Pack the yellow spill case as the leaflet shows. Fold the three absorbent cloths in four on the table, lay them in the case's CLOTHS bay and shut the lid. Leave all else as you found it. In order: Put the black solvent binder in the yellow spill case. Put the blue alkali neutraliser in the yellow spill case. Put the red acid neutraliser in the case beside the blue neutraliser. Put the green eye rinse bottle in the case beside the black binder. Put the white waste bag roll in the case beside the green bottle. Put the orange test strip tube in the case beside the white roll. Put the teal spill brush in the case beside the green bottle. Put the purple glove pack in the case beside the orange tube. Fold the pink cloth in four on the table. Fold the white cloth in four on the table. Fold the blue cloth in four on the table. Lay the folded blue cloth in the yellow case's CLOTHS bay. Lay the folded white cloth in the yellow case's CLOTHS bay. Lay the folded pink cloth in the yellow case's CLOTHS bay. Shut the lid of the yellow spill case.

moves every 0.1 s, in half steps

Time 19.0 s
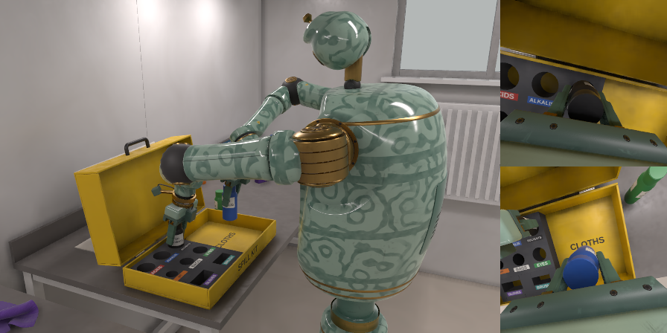C516 R481621576476597511544501590047e535539622 L441643555476597511543500590047e459560483

hold
hold
hold
L502498499
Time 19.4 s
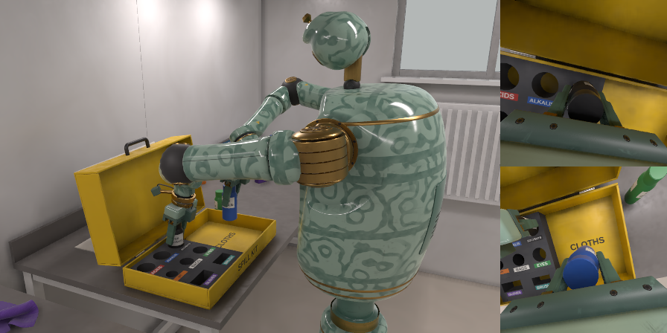C516 R481622576477597511544501590047e535538622 L440643555477597511543500590047e459560483

L502500499500500500513
hold
hold
hold
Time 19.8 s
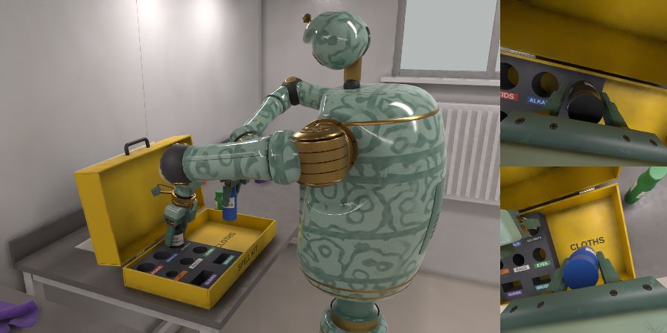C516 R481622576477597511544501590047e535538622 L441643555477597511543500590060e459560483

L505484496
L509468496
L511450495
L514438493
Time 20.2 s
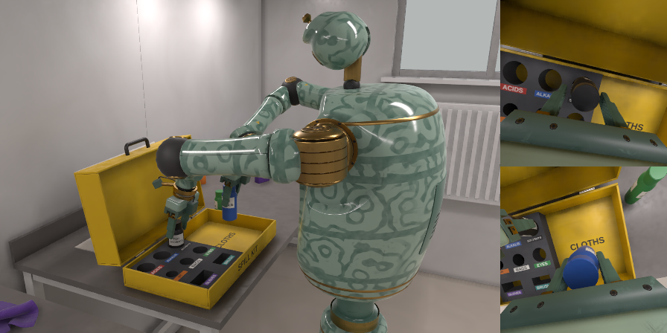C516 R481622576477597511544501590047e535538622 L442635554477597511543500590060e457556481

L518434491
L516436492
L513452494500500500500
L509470496
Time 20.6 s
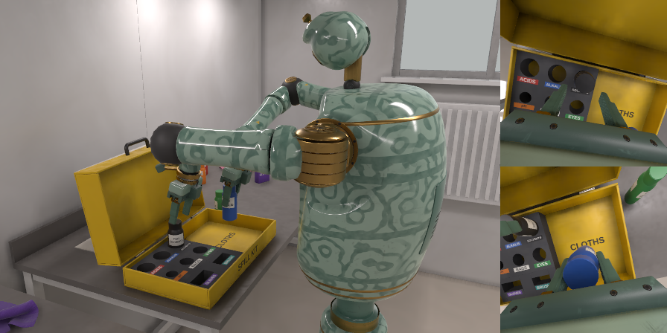C516 R481622576477597511544501590047e535538622 L445623553476596511543500590060e456547478

L504484498
hold
hold
hold
R494498487 L498498483
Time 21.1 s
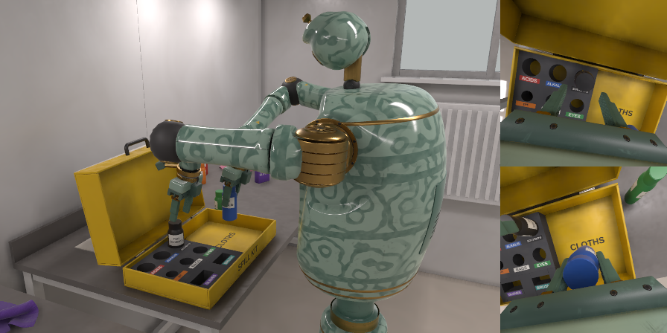C516 R481622576477597511544501590047e535538622 L445622553476597511543500590060e455546477

R486498476 L496496464500500500503
R478498464 L491494444
R474498455 L490492434500500500504
R471498449 L489492426
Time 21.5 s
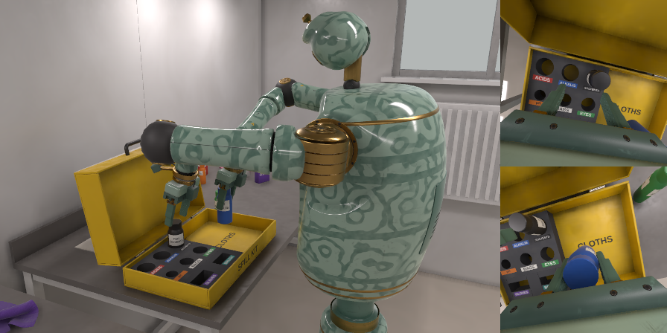C516 R476622569477597511544500590047e528539616 L444621542476596512543500590066e452544467

R470496448 L490492423
R469498448 L489492421e493482426
R469498448 L489492421499500498505
R468496447 L490492418
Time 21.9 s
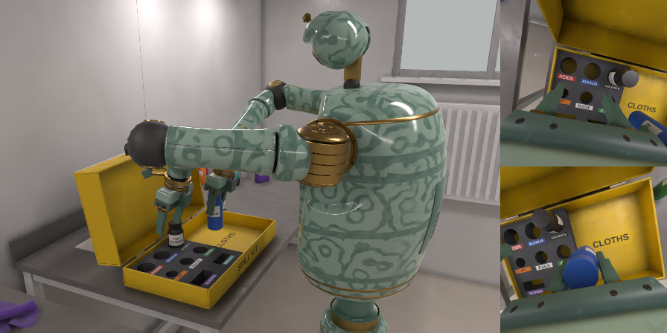C516 R469622558477597511544500590047e520540607 L441620525477597512543500590071e451541451

R470498448500498500500 L489492421
R470498448 L488492419
R469498448 L489492421498500501505
R468496447 L489492421
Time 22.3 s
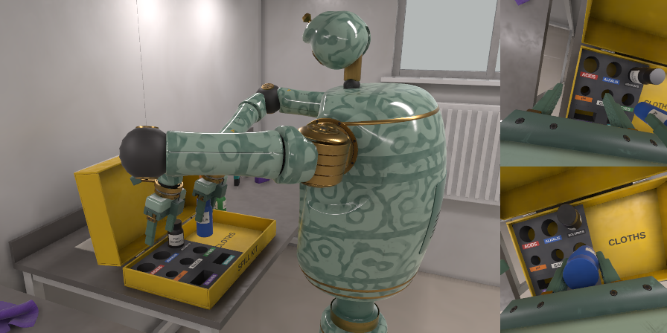C516 R462622547477597511543500590047e513541596 L438618508477597512543500590076e453540433

R469498448 L489492421
R469498448 L490492418
R469498448 L491492420500500500504
R464498457 L490492427
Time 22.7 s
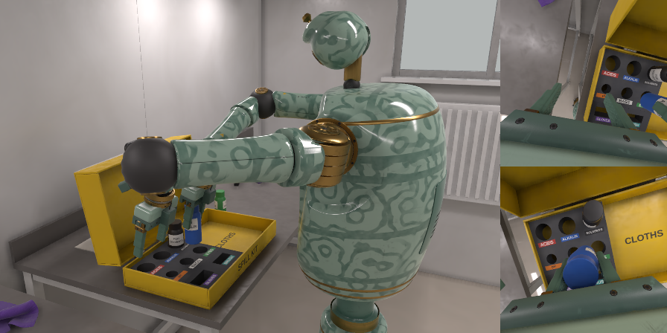C516 R455622536477597511543500590047e507543584 L436616491476596512543500590080e459541416

R459500471 L492494437
R450504488 L496496451
R443508505 L499498461
R436512520 L501498469
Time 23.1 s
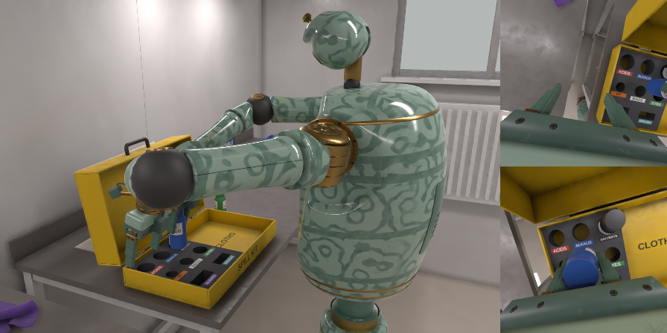C516 R444623532477597511543500590047e505547575 L434615479476596512543500590080e465543405

R436514528 L500498476
R449520524 L501500484
R468528517 L502500490
R486528509
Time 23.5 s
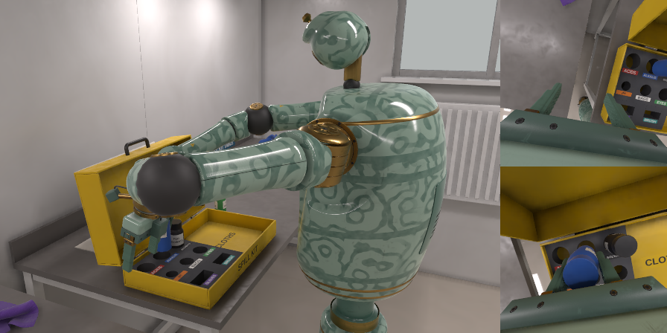C516 R433628537477597511543500590047e504553569 L434615475476596512543500590080e467543402

R497524504
R501514502
hold
hold
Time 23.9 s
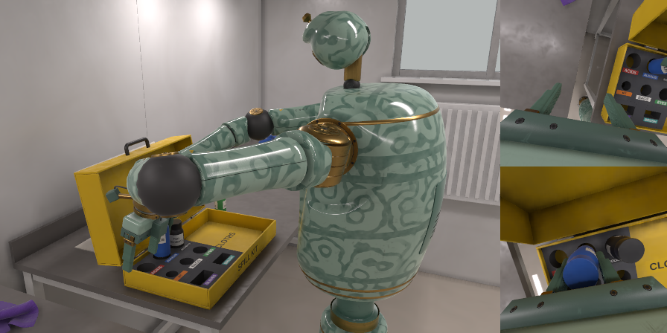C516 R433631537476597511543500590047e504556568 L434615475476596512543500590080e467543402

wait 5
R501498502
R498500505
R498502505
R501506502
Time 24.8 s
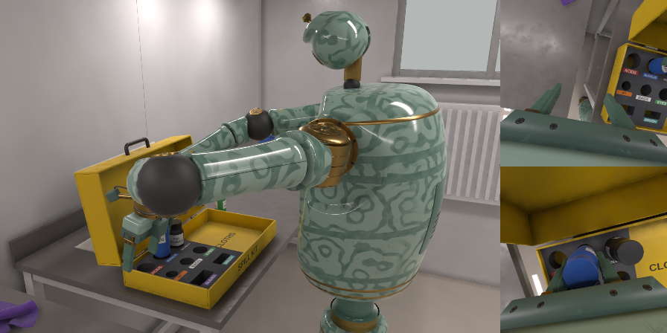C516 R432632538477597511543500590047e504556568 L434615475476596511543500590080e467543402

R501508502
R500508500
R502508499
R502508499
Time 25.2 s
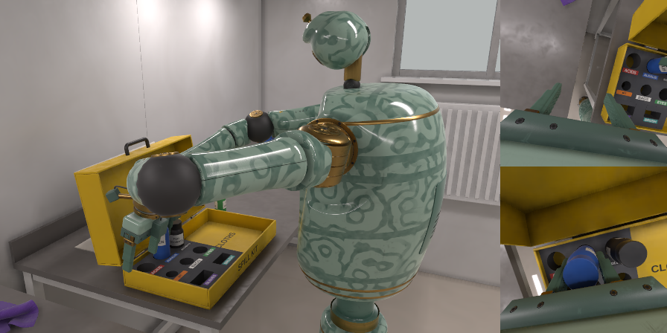C516 R432634538476597511543500590047e504557567 L434615475476596511543500590080e467543402

R502508499
R502508499
R500508500
R500508500
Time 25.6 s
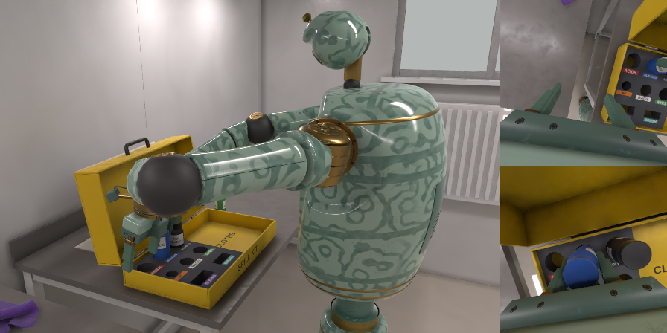C516 R432636538476597511543500590047e504559566 L434615475476596511543500590080e467543402

R502508499
R503508501
R501508502
R501508502
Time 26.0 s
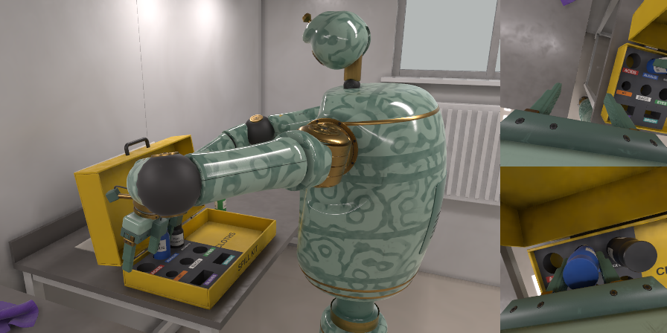C516 R432639538476597511543500590047e504560566 L434615475476596511543500590080e467543402

R502508499
R502508499
R502508499
R502508499
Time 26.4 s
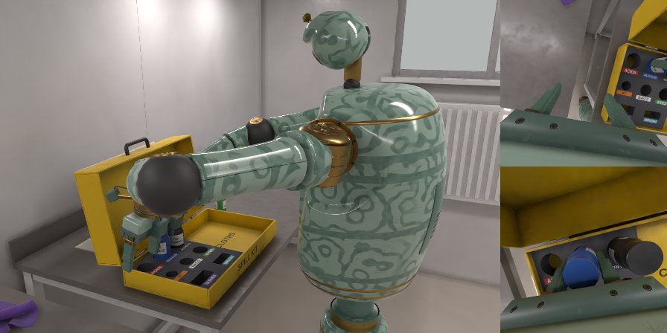C516 R432641538477597511543500590047e505562565 L434615475476596511543500590080e467543402

R500508500
R500508500
R502508499
R502508499
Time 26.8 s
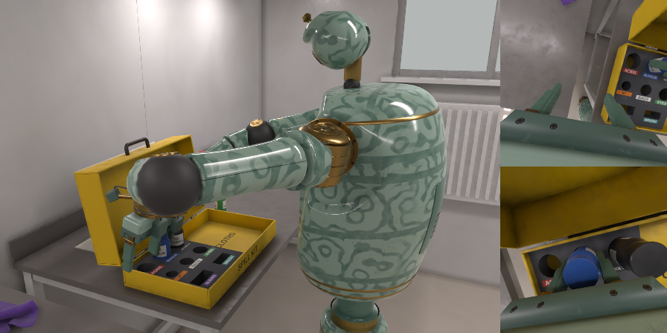C516 R432643538476597511543500590047e505563564 L434615475476596512543500590080e467543402

R502510499
R500498500
hold
hold
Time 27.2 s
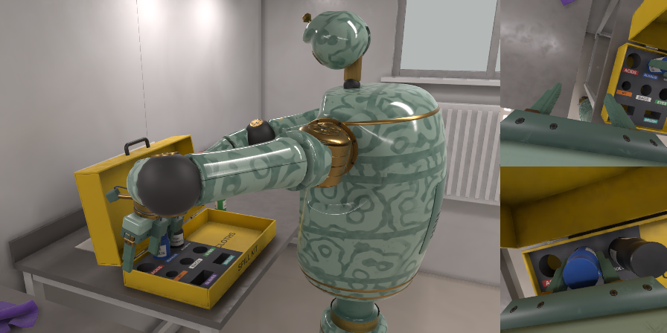C516 R432643538476597511543500590047e505563564 L434615475476596511543500590080e467543402

hold
hold
hold
R502500499500500500511
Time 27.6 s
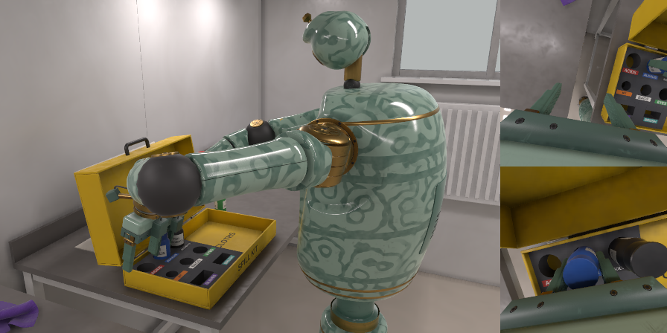C516 R432643538476597511543500590047e505563564 L434615475476596512543500590080e467543402

hold
hold
hold
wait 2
R505482497
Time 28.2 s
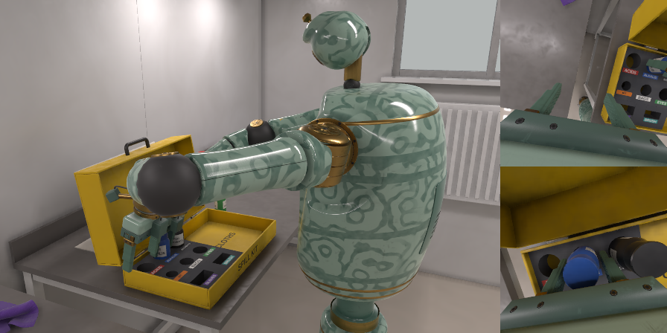C516 R432643538476597511543500590058e505563564 L434615475476596512543500590080e467543402

R509462496
R513442496
R518434496
R522428496
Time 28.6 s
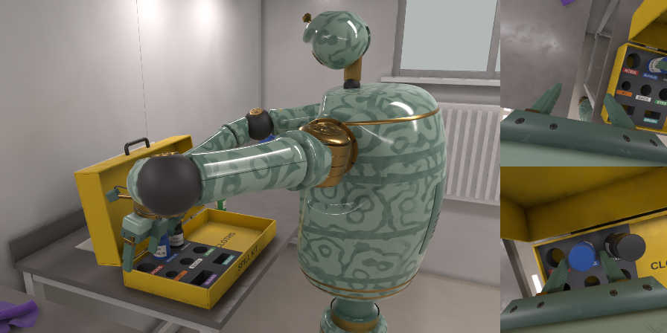C516 R435632537476596511543500590058e504554570 L434615475476596512543500590080e467543402

R528434502499500498503
R537452522
R548470544
R554482556
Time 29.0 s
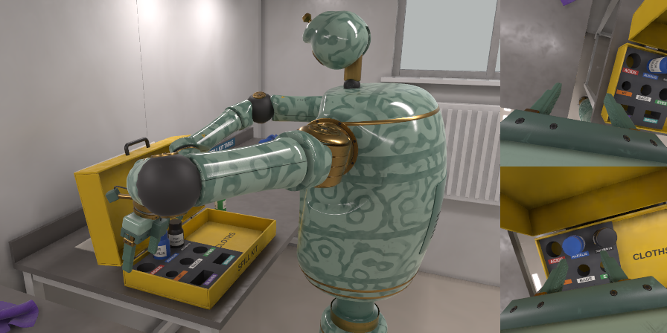C516 R443621541476597511543500590061e506544581 L434615475476596512543500590080e467543402

R556488562500500500505
R556490562
R556488562501500497503
R557488564
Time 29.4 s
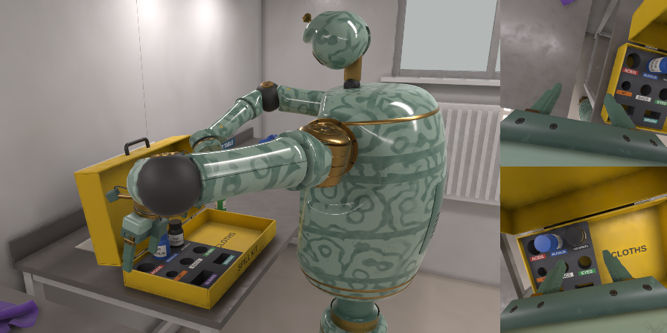C516 R455619554476596511543500590069e514539598 L434615475476596512543500590080e467543402

R556490562e545488565
R556490562
R557490564500500500505
R557490564
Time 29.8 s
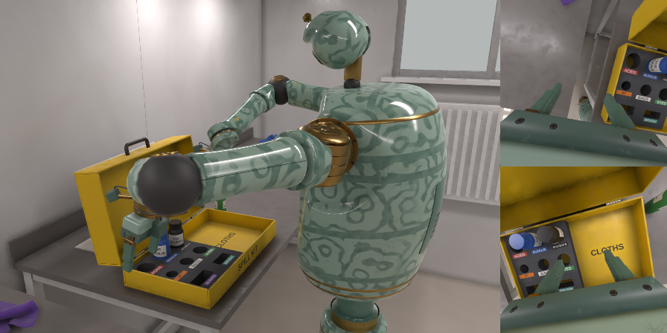C516 R466616567476597511543501590074e524536612 L434615475476596512543500590080e467543402

R557490564502500499503
R556488562
R556490562
R551490555
